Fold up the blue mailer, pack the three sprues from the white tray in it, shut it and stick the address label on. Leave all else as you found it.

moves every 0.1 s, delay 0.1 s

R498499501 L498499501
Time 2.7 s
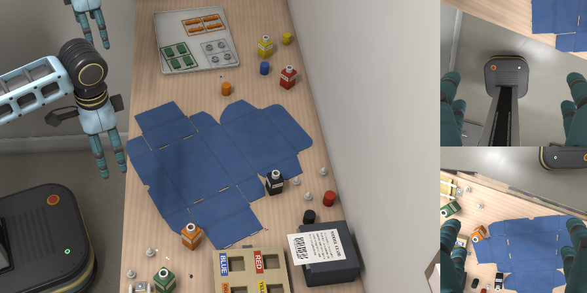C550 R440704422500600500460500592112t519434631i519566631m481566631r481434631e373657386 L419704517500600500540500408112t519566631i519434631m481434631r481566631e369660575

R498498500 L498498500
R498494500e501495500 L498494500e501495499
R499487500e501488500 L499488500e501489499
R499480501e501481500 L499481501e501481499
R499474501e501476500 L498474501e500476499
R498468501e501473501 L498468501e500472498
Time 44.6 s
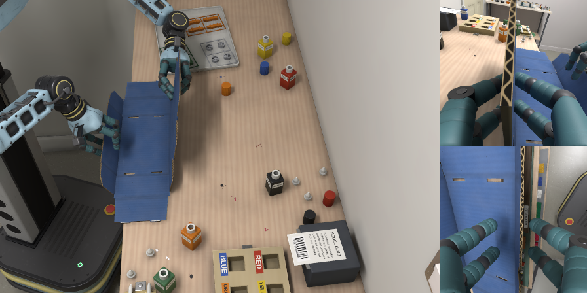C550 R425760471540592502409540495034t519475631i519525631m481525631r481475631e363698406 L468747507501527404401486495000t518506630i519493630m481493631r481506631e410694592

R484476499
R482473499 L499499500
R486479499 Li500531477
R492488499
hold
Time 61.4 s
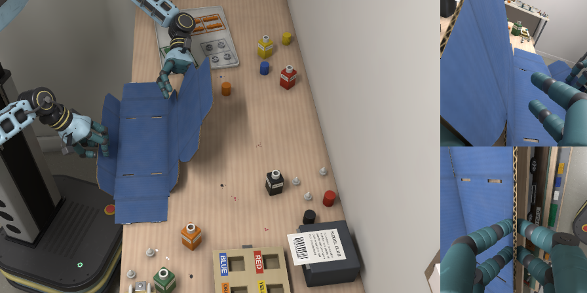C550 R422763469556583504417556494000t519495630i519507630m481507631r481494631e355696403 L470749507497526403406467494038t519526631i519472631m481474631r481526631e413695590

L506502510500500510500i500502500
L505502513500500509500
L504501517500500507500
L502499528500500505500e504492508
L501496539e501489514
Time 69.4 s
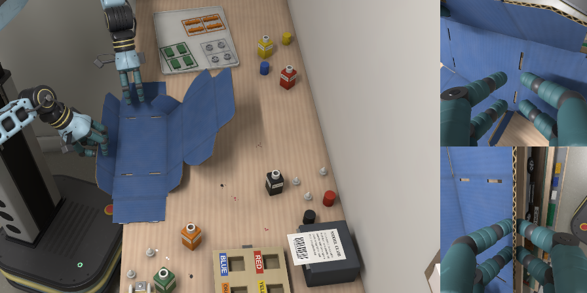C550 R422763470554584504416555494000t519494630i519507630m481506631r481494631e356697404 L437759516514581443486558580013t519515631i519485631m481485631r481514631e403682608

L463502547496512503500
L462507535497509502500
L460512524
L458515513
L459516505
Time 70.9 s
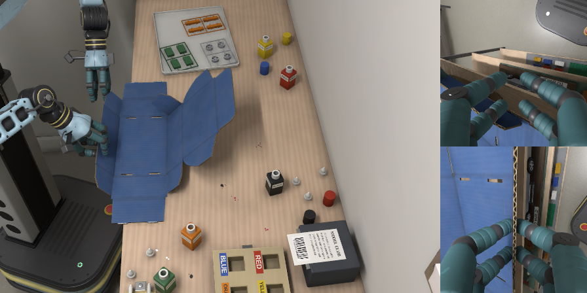C550 R422763470554584504416555494000t519494630i519507630m481506631r481494631e356697404 L413766522503579438495562579013t519515631i519485631m481486631r481514631e396675614

L526489496500501500500
L528489492500503500500e517500497
L527490488500508500500e522503493
L526491485500514500500
L523493482500519500500m500499500
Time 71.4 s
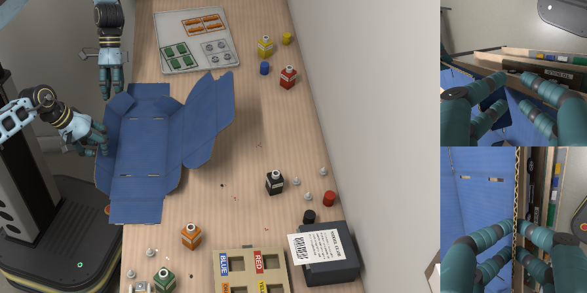C550 R422763470554584503416555495000t519495630i519507630m481506631r481493631e356697404 L423762519500579438499562579013t519515631i519485631m481486631r481514631e403674613

L520494480500522500500
L515496477500523500500
L510497475500522500500
L503499473500518500500
L498502473500514500500m500498501
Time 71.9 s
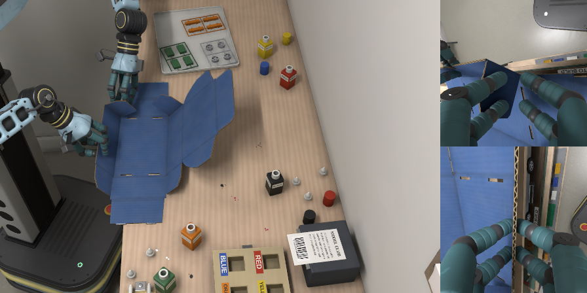C550 R422763470554584503416554495000t519495630i519507630m481506631r481494631e356697404 L430761511482579441522561576013t519515631i519485631m481486631r481514631e413679606

L493504474
L491505479
L495502496500498499500i500494502m500501500
L501498516500494499500i500493502m500501500
L503495528500490500500i500493502
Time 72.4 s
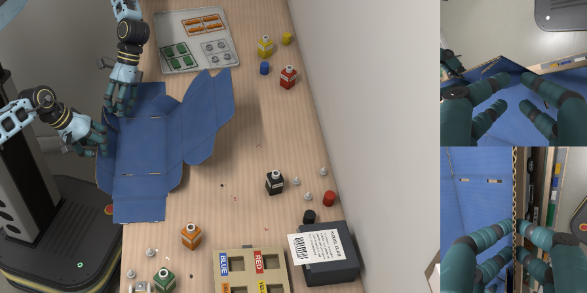C550 R422763470554584504416554494000t519494630i519507630m481506631r481494631e356697404 L428762504477579443529562573009t519515631i519489630m481485631r481514631e415686599

L502494531500487500500
L497497529500483500500
L492498526500479500500i500501500
L488500524500477500500
L488500522500477500500i500502499
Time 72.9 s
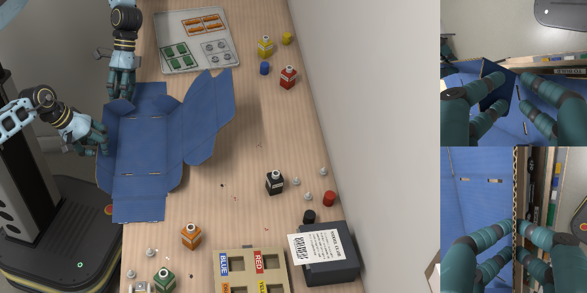C550 R422762470554584504416555494000t519494630i519507630m481506631r481494631e356697404 L428760516490579440512561578015t519515631i519483632m481486631r481514631e411677608

L490500515499483500500
L494499508
Li500501500
hold
hold
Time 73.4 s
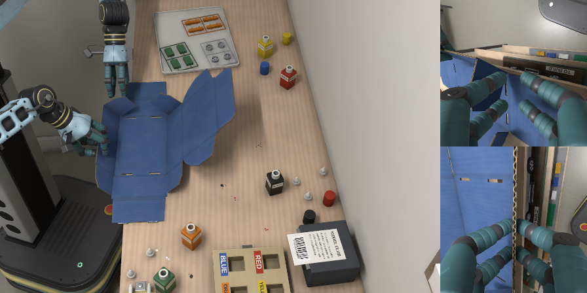C550 R422762470554584504416555494000t519494630i519507630m481506631r481494631e356697404 L426760520502578438497562578013t519515631i519485631m481486631r481514631e406672613

hold
L495501503505498494500t500506500i500494500m500494500r500506500
L491502506509496487500t500518500i500482500m500482500r500518500
L489502509511494482500t500522500i500477500m500477500r500523500
L489502510512492480500t500517500
L490502511513492479500
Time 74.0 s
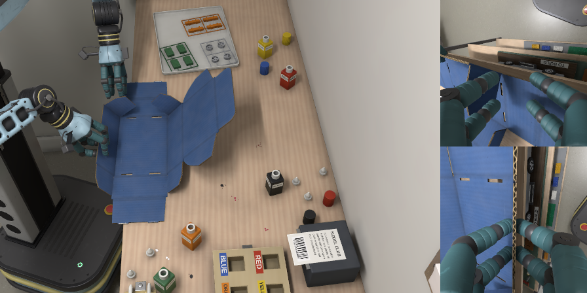C550 R422763470554584504416554494000t519494630i519507630m481506631r481494631e356697404 L424761522511582444501556583041t519529631i519472631m481473632r481527632e400674614

L490502511514491478500
L490502511514491478500
L489503512514491479500
L489503512514492479500
Rt500520489r500535474 L489503511514492479500
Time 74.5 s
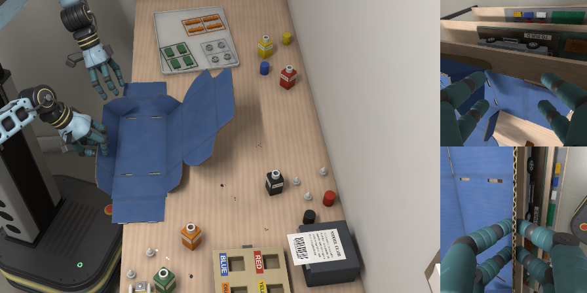C550 R422762470554584504416555494000t519494630i519507630m481506631r481494631e356697404 L421762526537583459505542591059t519538631i519462631m481463631r481538631e376679610

L489504511514492479500
L488504510514492479500
L488504510514492479500
L488504509514492479500
L488504509514493479500
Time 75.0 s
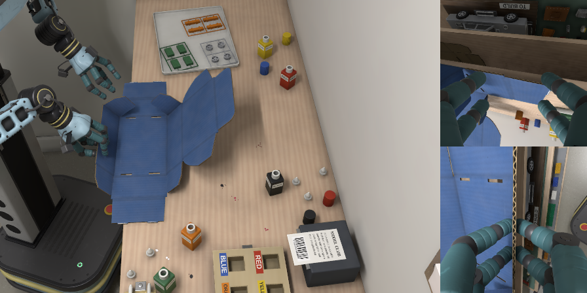C550 R422762470554584504416555494000t519494630i519507630m481506631r481494631e356697404 L418764532566573482504521598059t519538631i519462631m481462631r481538631e354681599

L489504508513493480500
L491507507512494481500
L494512503510494484500
L498523498507496489500
L502533492
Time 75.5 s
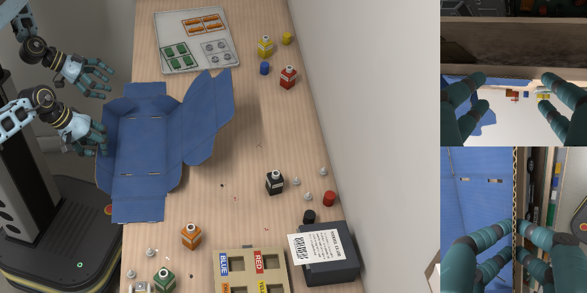C550 R422762470554584504416555494000t519494630i519507630m481506631r481494631e356697404 L414766535582557499498504600059t519538631i519462631m481462631r481538631e347685588

L505539489
L506538489500500499500
L509529492
L511517495
L517508498
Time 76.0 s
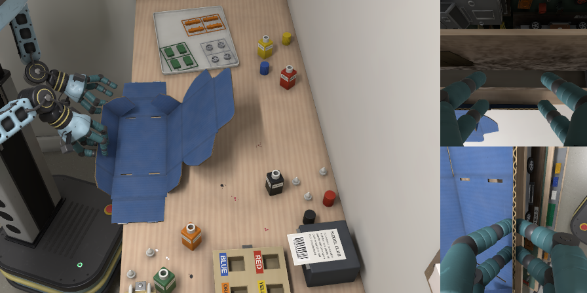C550 R422762470554584504416555494000t519494630i519507630m481506631r481494631e356697404 L416780532587549504495500600059t519538631i519462631m481462631r481538631e353695578

L522502500
L522498501
L518495501
L511488502
L506481501
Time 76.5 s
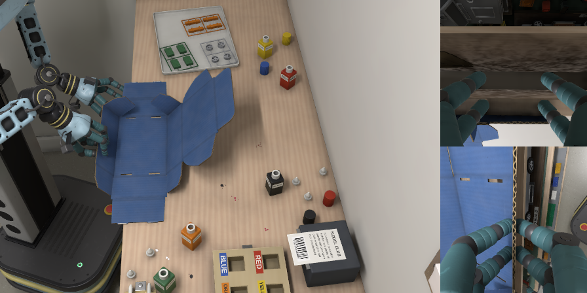C550 R422762470554584504416555494000t519494630i519507630m481506631r481494631e356697404 L423781532587550504495500600059t519538631i519462631m481462631r481538631e356697577

L502476499
L501473496
R499500500 L501472493
L502472490
L503473488499500500500
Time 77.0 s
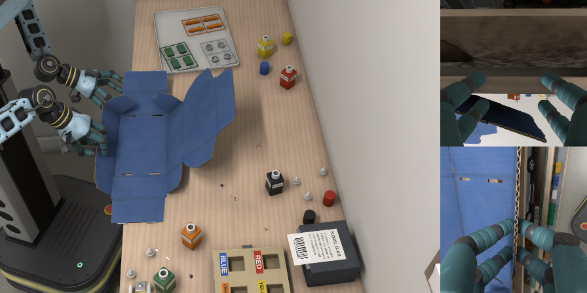C550 R422762470555584504417555495000t519495630i519507630m481506631r481494631e356697403 L425772531586550504495500600059t519538631i519462631m481463631r481538631e352693580

L504475487497500502500m500498499
L508478487492501505500
Rt500518490m500466476r500536473 L511481487487501508500m500497499
L513484487483502511500
L515486487481502512500m500496500
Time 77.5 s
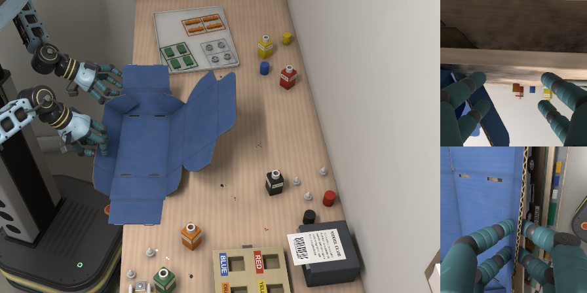C550 R422762470555583504417555495000t519496630i519508630m481505631r481493631e356697403 L427763526584555500496506600059t519538631i519462631m481464631r481538631e349690581

L515488487480503514500
L516490486481503515500m500496501
L515493484482504515500
L514496483484505515500
L510499481488505511500
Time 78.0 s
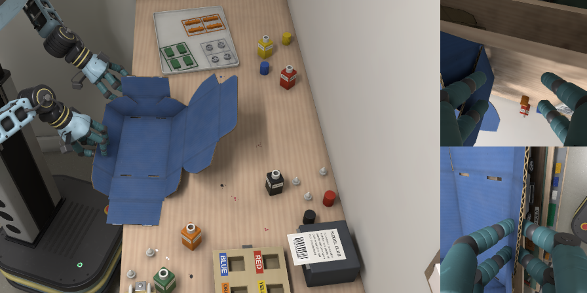C550 R422762470555584503417555495000t519496630i519508630m481505632r481493631e356697404 L433759520572567482495531595058t519538631i519463631m481461631r481538631e352690587

L507502480492503508500m500501500
L504506478i500493501m500502500
L502507480i500492501
L500502494i500489501
Rt499517491m500467474 L498497510i500486501
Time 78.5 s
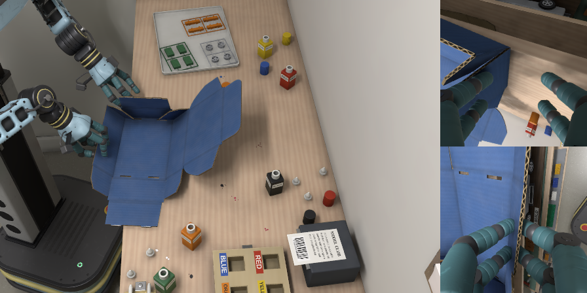C550 R422763469555584503416555495000t519496630i519508630m481505632r481493631e356697404 L435760513563572471496541591051t519538631i519471631m481461631r481538631e360694587

L497495521i500483501
L494496526i500484500
Ri501466475 L488497527i500487499
L481499527501500500500i500490499
L472497525503500500500i500494499
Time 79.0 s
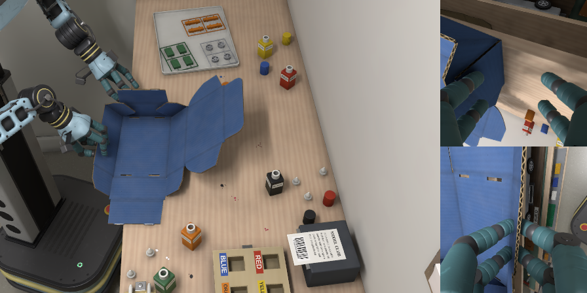C550 R422762470554584503416555495000t518495630i519508630m481506632r481493631e356697404 L434758519563572471496541591063t519538631i519458631m481462631r481538631e359689593

L464495524504500500500i500497500
L459492522505500500500i500501500
L458492521506500500500i500505500e471465505
L469493515i500508500e481474504
Li500507500e490485503
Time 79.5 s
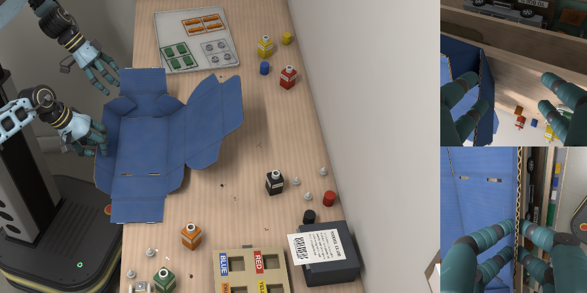C550 R422762470554584504416555494000t518495630i519508630m481506632r481494631e356697404 L420756529562574474496537593067t519538631i519454631m481462631r481538631e349677597

hold
L498500501
hold
Li500501500
hold
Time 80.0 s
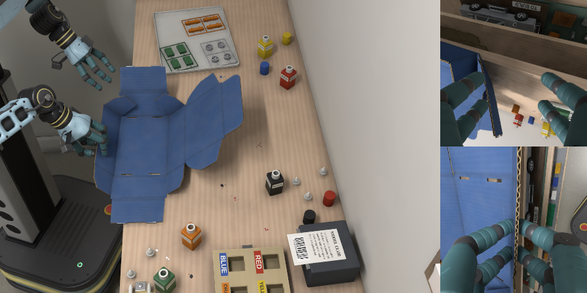C550 R422762470554584504416555494000t518495631i519508630m481506632r481494631e356697404 L416755531563574476496534594060t519538631i519461631m481462631r481538631e346674598

hold
R500499500t500509496i500481490m500480490r500520489 L499497494506505500500t500488500i500512500m500512500r500488500e516507509
R499498500t500501500i500501500m500499500r500499500 L499494488512510501500e531515515
R498497500t500498500i500502500m500502500r500498500 L499492485517515501500t500488500i500512500m500512500r500488500e538520515
R496494500t500496500i500504500m500504500r500496500 L499492484519517501500i500505500m500506500r500494500e531521507
R491486499t500489500i500510500m500511499r500490500 L498492483519518501500t500497500i500505500m500505500r500495500
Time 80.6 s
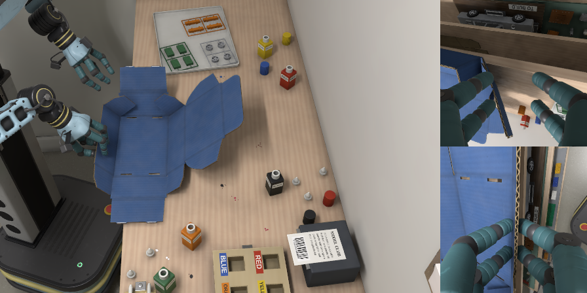C550 R421762470555584504416555494000t518493631i519510631m481508633r481492632e356697403 L416754528560577478504525597039t519527631i519471631m481472631r481528631e353677601

R485477498500501500500t500482499i500517500m500517498r500484499 L498491482519518502500t500497499m500504499r500496499
R483474496502503501500t500487500i500512501m500513499r500488500 L498491481520518502500t500494498i500508498m500509497r500491497
R486477495505506501500i500505500m500507499 L498491481520518501500t500499500i500502500m500501500r500499500
R493484491510510503500 L498491481519518501500t500501501
R499490489514513504500r500499500 L498491481519518501500t500503501
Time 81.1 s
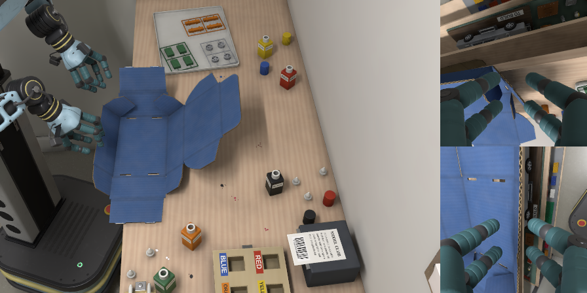C550 R417755469554584504416554496030t518477631i519523631m481523631r481478631e353695400 L415751522555582485525501597026t519520630i519478630m481479630r481520630e359686598

R503494486516516504500 L498492481519518501500
R504496485517517504500 L498493481519518501500e500519472
R504497485518517505500 L498495481518518501500r500501500e499518471
R504497484518518505500 L498496480518518500500
R505497484518518505500 L498497480517519499500
